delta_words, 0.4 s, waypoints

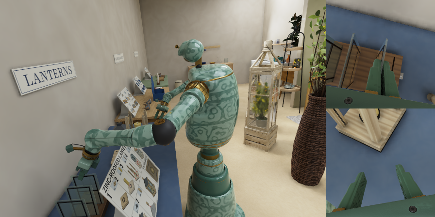R -107 582 1444, -50 76 -41, -64 -1 77, 52. L -415 499 640, -52 85 0, 0 0 100, 3. Base. Camera 689, -3 33 95, 99 10 0

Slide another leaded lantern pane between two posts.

R right 1 up 1 ccw 1 L right 9 up 66 away 36 tipaway 0 close 3 B500500500
